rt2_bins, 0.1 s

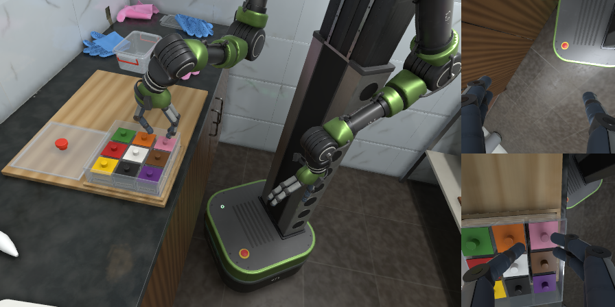R 472 3 969, -9 5 -99, -86 50 10, 38, tips 0 -28 145, 12 26 147, -12 28 146. L 121 222 787, 38 0 -93, -93 0 -38, 126, tips 0 75 145, 12 -74 147, -12 -74 147. Base. Camera 597 633 1537, -35 -61 -71, -91 39 12

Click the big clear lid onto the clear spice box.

0 145 123 129 128 127 133 174 128 128 128 128 128 128 128 128 128 128 128 128 128 128 128 0 128 128 128 128 128 128 128 128 128 128 128 128
